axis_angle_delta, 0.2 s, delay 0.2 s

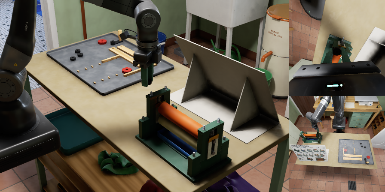R 436 -289 216, 0 1 -100, 89 46 0, 27. Base. Camera -288 -1275 890, 50 70 -51, 81 -59 -1

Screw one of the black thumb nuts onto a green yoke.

position: 0.0 -2.4 -1.0; rotation: -0.06 -0.10 0.99 3.5; gripper: 0.0
base: 0.0 0.0 0.0
